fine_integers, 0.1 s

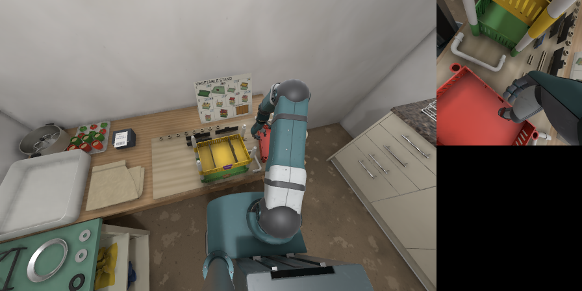R 568 -153 95, -6 -60 -80, 8 79 -60, 23, tips 15 28 124, 24 67 126, 6 66 125. Base. Head -4 58. Camera 9 169 895, 53 -3 -84, -6 -100 0
56820,-15313,9452,-1504,-29460,9861,2333,1452,2794,12447,2404,6673,12575,601,6581,12535,0,0,0,-636,10059

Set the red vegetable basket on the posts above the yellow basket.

56829,-15309,9106,-1518,-29450,9892,2331,1464,2772,12451,2402,6678,12573,598,6586,12532,24,0,-1,-636,10059
